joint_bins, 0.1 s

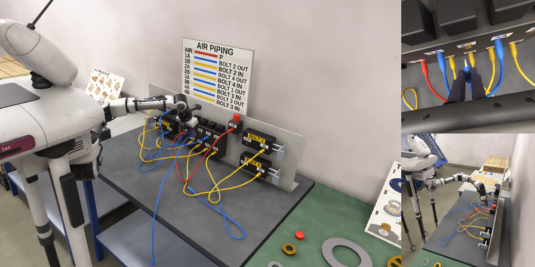R joints -52 97 86 94 -81 -76 -44, 868 44 1003, 42 0 -91, 0 -100 0, 12. Torso joints 649. Base. Camera -150 -853 1705, 69 57 -46, 65 -76 4

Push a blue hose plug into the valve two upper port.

128 128 128 128 128 128 128 0 128 128 128 128
